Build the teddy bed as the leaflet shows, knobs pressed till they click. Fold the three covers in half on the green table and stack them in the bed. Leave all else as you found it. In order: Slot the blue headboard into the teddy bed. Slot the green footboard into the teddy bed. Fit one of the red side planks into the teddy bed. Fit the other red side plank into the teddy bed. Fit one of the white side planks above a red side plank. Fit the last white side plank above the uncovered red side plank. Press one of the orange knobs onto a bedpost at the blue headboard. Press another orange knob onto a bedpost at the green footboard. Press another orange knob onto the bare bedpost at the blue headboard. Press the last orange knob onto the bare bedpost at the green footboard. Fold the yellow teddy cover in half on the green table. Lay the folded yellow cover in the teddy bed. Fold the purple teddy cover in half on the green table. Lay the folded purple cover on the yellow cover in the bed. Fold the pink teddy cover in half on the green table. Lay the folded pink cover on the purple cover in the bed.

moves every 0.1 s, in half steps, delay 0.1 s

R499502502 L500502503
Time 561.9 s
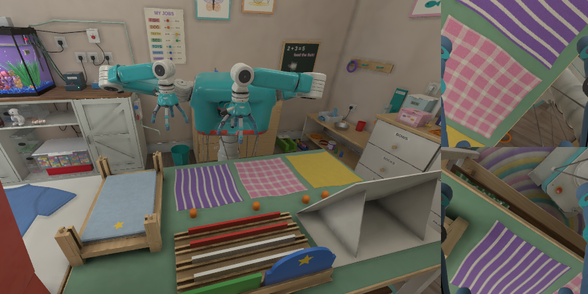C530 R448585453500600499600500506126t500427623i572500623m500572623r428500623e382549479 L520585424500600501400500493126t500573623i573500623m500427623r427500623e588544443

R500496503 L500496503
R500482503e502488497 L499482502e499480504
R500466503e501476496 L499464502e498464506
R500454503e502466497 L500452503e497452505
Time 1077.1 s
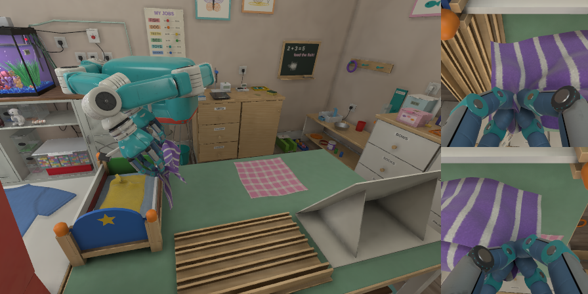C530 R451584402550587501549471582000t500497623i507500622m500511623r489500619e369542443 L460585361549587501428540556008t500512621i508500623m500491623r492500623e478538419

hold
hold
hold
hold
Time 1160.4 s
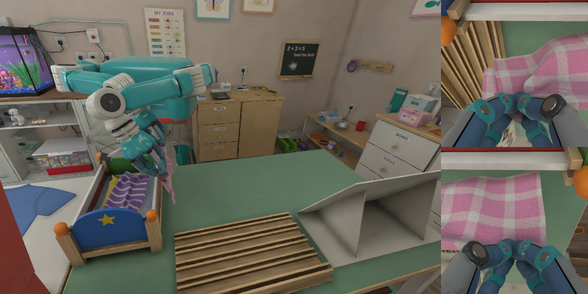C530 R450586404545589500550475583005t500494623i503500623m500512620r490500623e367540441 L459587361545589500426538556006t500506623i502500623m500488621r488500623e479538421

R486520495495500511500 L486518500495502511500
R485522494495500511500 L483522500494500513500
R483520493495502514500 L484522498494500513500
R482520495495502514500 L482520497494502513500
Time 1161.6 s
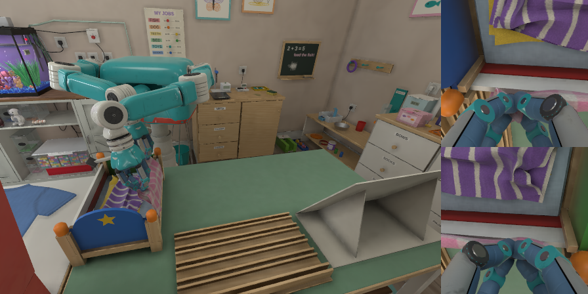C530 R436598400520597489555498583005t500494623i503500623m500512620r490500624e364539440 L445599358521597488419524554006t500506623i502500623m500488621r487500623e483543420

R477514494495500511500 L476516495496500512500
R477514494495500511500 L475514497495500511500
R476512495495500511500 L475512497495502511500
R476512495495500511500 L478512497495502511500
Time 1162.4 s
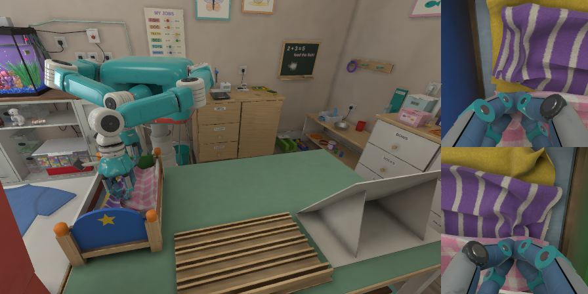C530 R423603397504598482555512583005t500494623i503500623m500512620r490500624e361538440 L433604356505598482416514553006t500506623i502500623m500488621r487500623e480548420

R476512495496500509500 L476510495496500509500
R477512494496500509500 L476512495495500511500
R477514494496500509500 L475514497495500511500
R479514495498500510500 L478514497496500509500
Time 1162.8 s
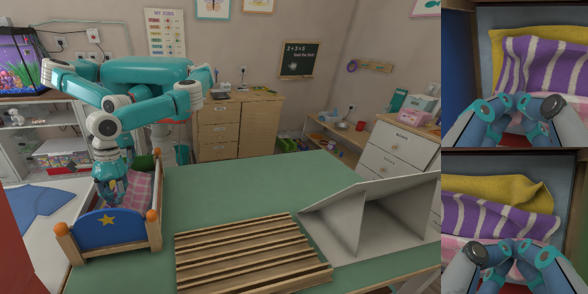C530 R417606396497598479554519582005t500494623i503500623m500512620r490500624e359537439 L426607354497598478415509552006t500506623i502500623m500488621r488500623e478550420

R479514495498500510500 L480514498497500508500
R483514496497500508500 L484512498498500506500
R490510498 L490510500498500506500
R494506498499500504500 L492506501
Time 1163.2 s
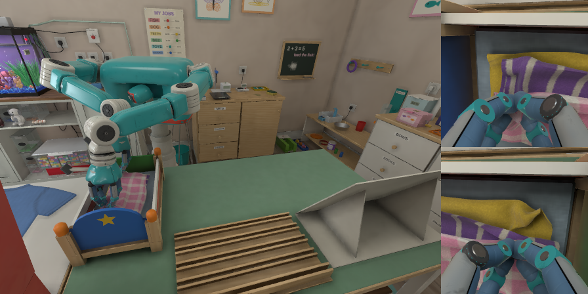C530 R412609395491597477552525582005t500494623i503500623m500512620r490500624e358537439 L421610353492597476415506552006t500506623i502500623m500488621r488500623e475552421

R498504499
L500500503499500502500
hold
hold
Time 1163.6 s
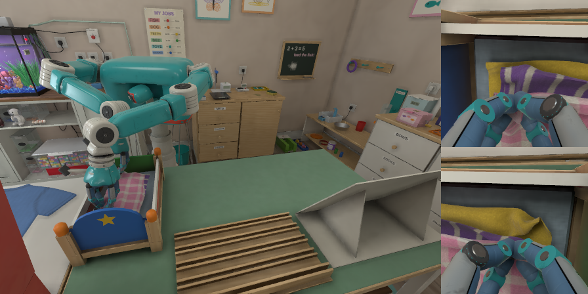C530 R411610395489597476552526582005t500494623i503500623m500512620r490500624e358538439 L420610353490597476415504552006t500506623i502500623m500488621r488500623e474553421

hold
hold
L504500505
L504498508
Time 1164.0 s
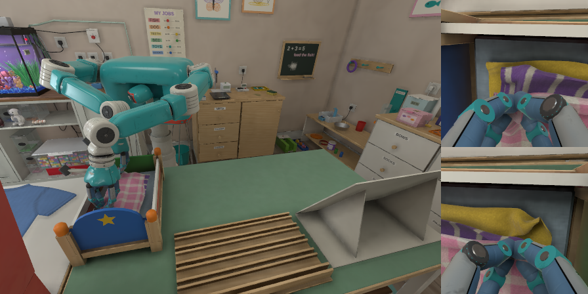C530 R411610395489597476552526582005t500494623i503500623m500512620r490500624e358538439 L420611353490597476415504552006t500506623i502500623m500488621r488500623e474553421

hold
hold
hold
hold
R500502500 L500502503
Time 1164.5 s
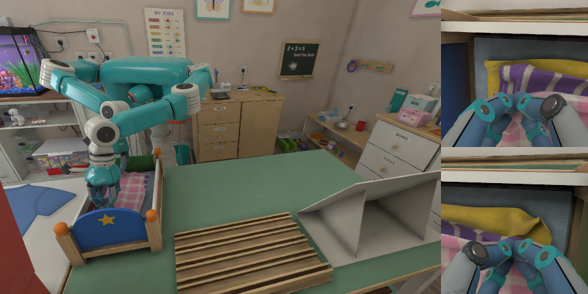C530 R411610395489597476552526582005t500494623i503500623m500512620r490500624e358538439 L420610353490596476415504552006t500506623i502500623m500488621r488500623e475553421

R500504500 L499504502
R498506499 L499506502
R498508499 L499508502500500503500
R497508498499500502500 L497508500
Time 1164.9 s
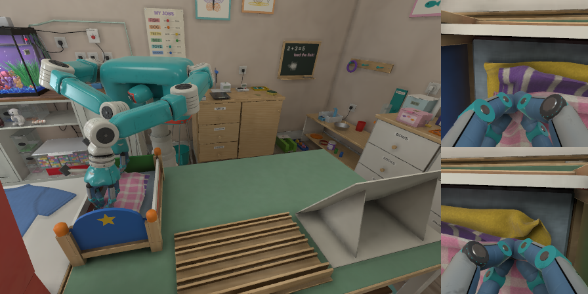C530 R410610395489597476552526582005t500494623i503500623m500512620r490500624e357538439 L419611353490597476415504552006t500506623i502500623m500488621r488500623e474553421

R497508498 L497508500
R496508499499498502500 L497508500499500502500
R496508499 L497510500
R498508499 L497510500499500502500
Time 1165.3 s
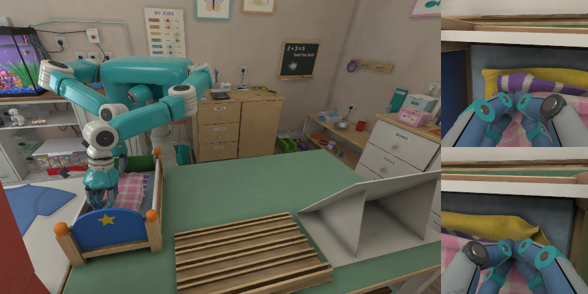C530 R409612394488596476551527582005t500494623i503500623m500512620r490500624e357539439 L418613353489596476415503552006t500506623i502500623m500488621r488500623e472554421

R498508499499500502500 L497510500
R497508498 L498508499499500502500
R498508499 L497506500
R498506499 L499504502500500503500
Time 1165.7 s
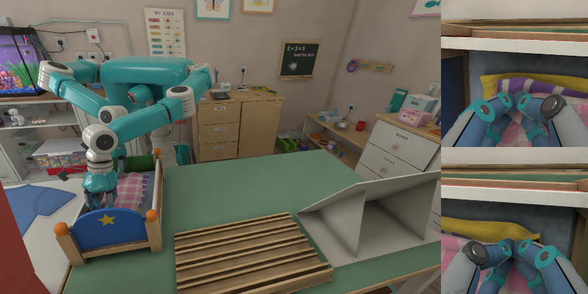C530 R408614394488596475550528582005t500494623i503500623m500512620r490500624e356539439 L417615352488596476415502552006t500506623i502500623m500488621r488500623e470556422

L502502501
L503502502
hold
hold
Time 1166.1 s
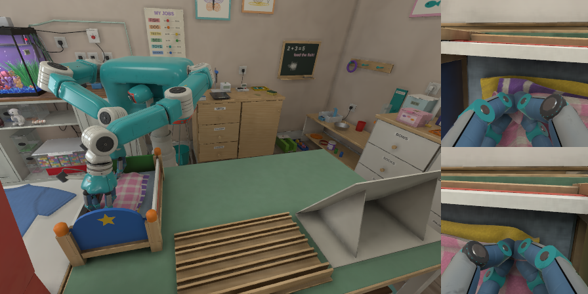C530 R407615394488596475550528582005t500494623i503500623m500512620r490500624e356540439 L416616352487596476415501552006t500506623i502500623m500488621r488500623e469556422

L505498503
R503498500t500516488i478500482m500483490r524500482 Lt500484489i479500483m500518489r524500484
Rt500502496i496500494m500495498r508500493 L503498502t500498495i497500494m500506496r509500493
R503498500t500487499i515500499m500508502r492500498 L503498502t500513499i516500500m500493501r494500499
Rt500484500i519500500m500511503r488500499 L502498504t500516500i520500501m500490502r490500500
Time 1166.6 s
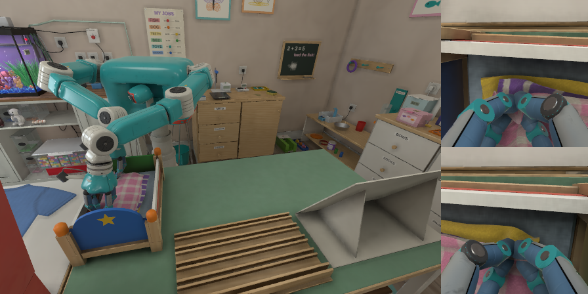C530 R407614394488596475550527582006t500493623i504500623m500512620r489500623e356540439 L416616352487596476415501552007t500507623i503500622m500487621r487500623e469556422

Rt500483501i521500501m500512503r486500501 Lt500516501i522500502m500489503r488500501
Rt500492501i512500502m500507502r491500502 Lt500508501i513500501m500493502r492500501
Rt500498501i505500501m500503501 Lt500502501i505500501m500497501r497500501
Lt500499500
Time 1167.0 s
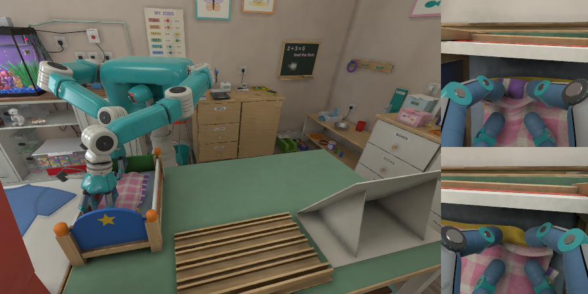C530 R407614394488596475550527582034t500476623i523500623m500523623r478500623e356540439 L416615352487596476415501552033t500524623i523500623m500477623r477500623e469556422

Ri499500500 Li499500500
Rt500501500m500499500r501500500 Lr501500500
hold
R503498500
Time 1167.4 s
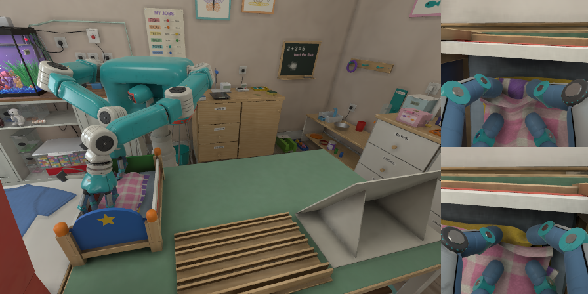C530 R407614394488596475550528582033t500477624i523500623m500523623r477500623e356540439 L416615352487596476415501552033t500523623i523500623m500477623r477500624e469556422

R503494500 L504492505
R504486498 L504484505
R504476498 L503476502
R505468496 L502470504
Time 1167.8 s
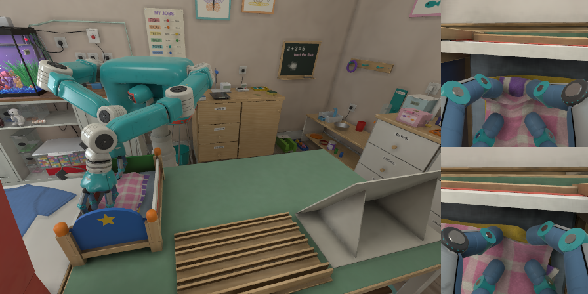C530 R407613394488596475550527582032t500477623i523500623m500522623r478500623e356539439 L416614352487596476415501552033t500523623i523500623m500477623r477500624e470555422

R505462496 L502462504
R502458497 L504456505
R501456498500500503500 L504454505
R503456500 L505454506
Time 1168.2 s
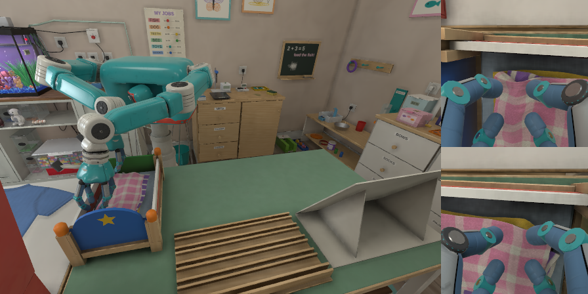C530 R407605393488596475550528582032t500477623i523500623m500522623r478500623e355534439 L416606352487596476415501552033t500523623i523500623m500477623r477500624e471551421

R502456501 L507456507
R500456503499500502500 L511456508499500502500
R500454503 L513456509
R499456504500500503500 L516458512499500502500
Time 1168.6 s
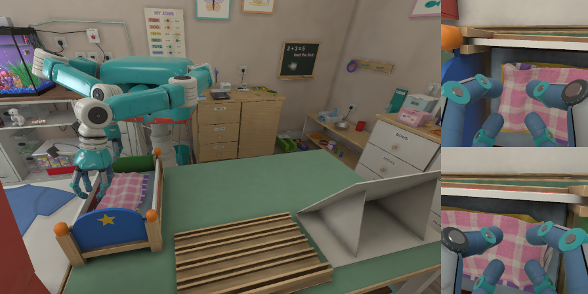C530 R407595393487596475550528582032t500477623i523500623m500522623r478500623e355529440 L417596352486596475415501552033t500523623i523500623m500477623r477500624e474545421

R498460506 L515462513
R501466506500500503500 L514466512
R499474504 L511474508
R500482503 L510484507
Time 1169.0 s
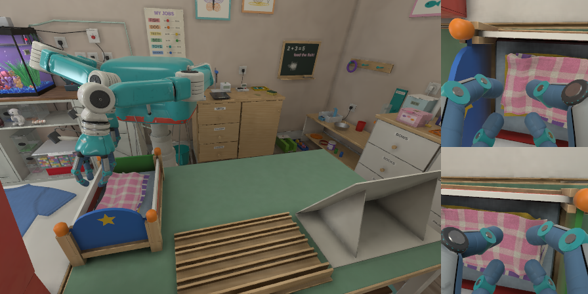C530 R406586394485596475549529582032t500477623i523500623m500522623r478500623e354524441 L420587354486596475415501552033t500523623i523500623m500477623r477500624e480541420

R502492501 L507492505
L505498503499500502500
hold
hold
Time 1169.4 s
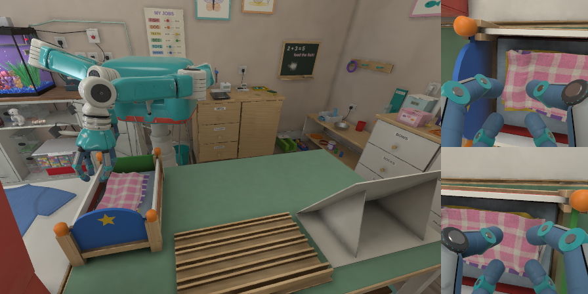C530 R406584395485596475549529582032t500477623i523500623m500522623r478500623e354522442 L421585355485596475415501552033t500523623i523500623m500477623r477500624e481540420

R500496503t500496500i504500500m500504500r496500500 L504496508500498500500t500504500i504500500m500496500r496500500
R497492508t500488500i512500500m500512500r488500500 L508490516503498500500t500513500i513500500m500488500r487500500
R494486513501498498500t500480500i520500500m500520500r480500500 L514482525503496500500t500521500i521500500m500480500r479500500
R488482516502498497500t500475500i526500500m500526500r474500500 L519478533504494498500t500525500i526500500m500474500r474500500
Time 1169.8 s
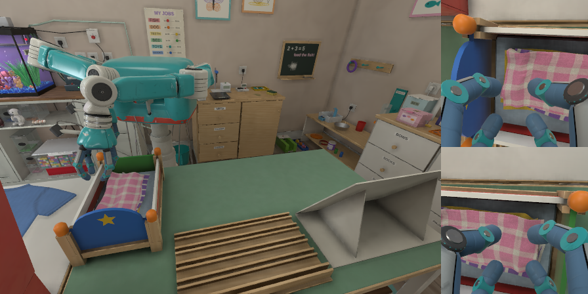C530 R405583396485596475550529582039t500473624i526500623m500526623r474500623e353522442 L421584356486596475414500551040t500527623i526500623m500474623r474500624e483539420

R485478518502498497500t500473500i528500500m500528500r472500500 L521474539504494498500t500527500i528500500m500472500r472500500
R484478523502498497500t500473499i529500499m500529499r471500499 L523472543504494498500t500527500i529500500m500471499r471500499
R483478525504498498500t500479500i525500499m500525499r475500499 L525474544507492497500t500522500i524500499m500476499r476500499
R483482525504498498500 L525480544507492497500i515500499
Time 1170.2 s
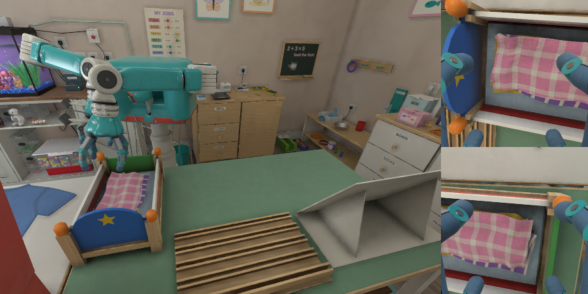C530 R401579400488596477549526583101t500442624i557500624m500556624r444500624e346518443 L425578364488597477412501547103t500559624i558500624m500443624r443500624e491535421

R483486525503498495500t500493499 L528486544506492499500t500506499
R483488525503498495500 L529490545506490499500
R482490526504498498500 L528494547504490498500t500501500
R480494528504498498500t500499500 L527496546504490498500
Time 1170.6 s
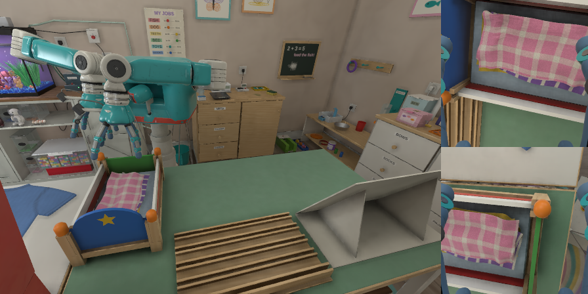C530 R397575405491597479548523585126t500428623i573500623m500573623r427500623e339516445 L431575373491598481409500541126t500572623i573500623m500427623r428500623e499533423

R482494526504496498500 L529496545504488498500
R482494526504496498500 L529496545504488501500
R480494528504496498500 L531496546504488501500
R480494528504496498500 L531496546504488498500
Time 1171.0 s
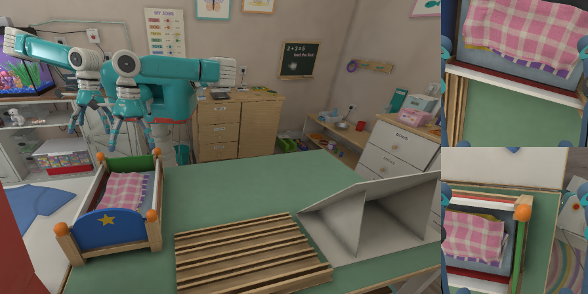C530 R392574411493598482546520586126t500427623i573500623m500573623r427500623e332514447 L436573383494598482406500533126t500573623i573500623m500427623r428500623e507531425

R480494528504496498500 L531496546504490498500
R479496529504496498500 L531496546506490499500
R479496529504496498500 L531498546506488499500
R480496528504496498500 L531498546503488500500
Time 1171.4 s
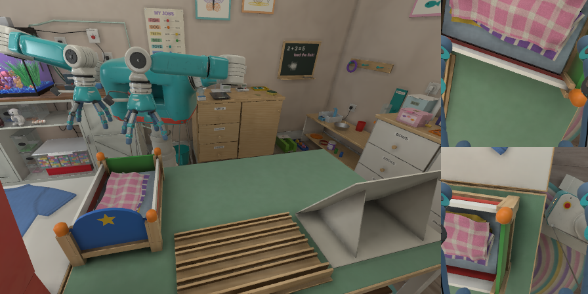C530 R387573417496599484544516588126t500427623i573500623m500573623r427500623e324513449 L443572393496599485403500525126t500573623i573500623m500427623r428500623e514530428

R479496529504494498500 L533498547503488500500
R479496529504494498500 L535498547504488498500
R479496529504496498500 L533498547506490499500
R479498529504496498500 L533498547506490499500
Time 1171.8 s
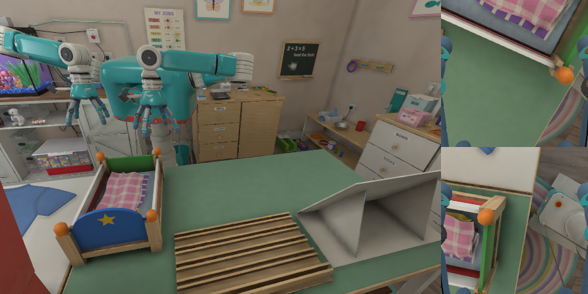C530 R382572423498599487541513590126t500427623i573500623m500573623r427500623e317513452 L449572403499599487401501516126t500573623i573500623m500427623r428500623e522529432

R478498531504496498500 L535500547504488498500
R478498531504496498500 L535500547503488500500
R480498528504496498500 L533500543503490500500
R484500523 L530500538503492500500
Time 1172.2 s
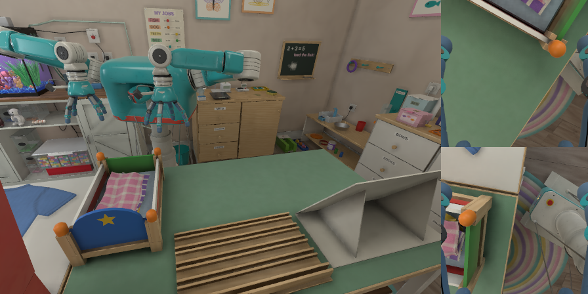C530 R376571430500599489538510592126t500427623i573500623m500573623r427500623e310513456 L456571413501599489400501508126t500573623i573500623m500427623r428500623e529527437

R489500519501498498500 L522502528503494500500
R494500513501498498500 L516502519503494500500
R498500506 L510502510
hold
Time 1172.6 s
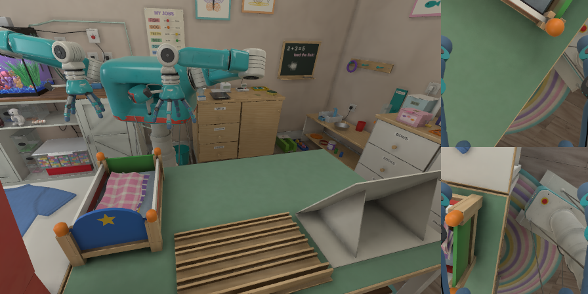C530 R373571434502600491537508593126t500427623i573500623m500573623r427500623e306513459 L461571420502600491400502502126t500573623i573500623m500427623r428500623e533527440

hold
L502500501
hold
hold
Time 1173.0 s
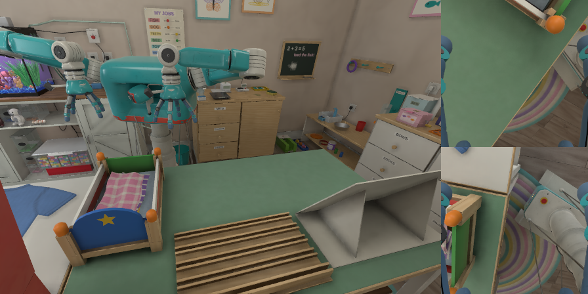C530 R373571434502600491537508593126t500427623i573500623m500573623r427500623e306513459 L461571420502600492400502502126t500573623i573500623m500427623r428500623e534527441

R503500502 L503502500
L504502498
hold
hold
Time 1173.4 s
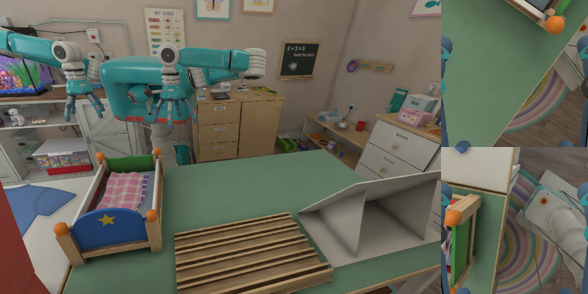C530 R373571434502600491537508593126t500427623i573500623m500573623r427500623e306513459 L461571420502600492400502502126t500573623i573500623m500427623r428500623e533527440

hold
R502500501
hold
hold
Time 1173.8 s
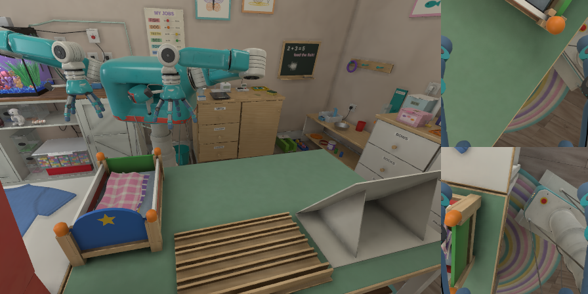C530 R373571434502600491537508593126t500427623i573500623m500573623r427500623e306513459 L461571420502600492400502502126t500573623i573500623m500427623r428500623e533527440

hold
hold
hold
hold
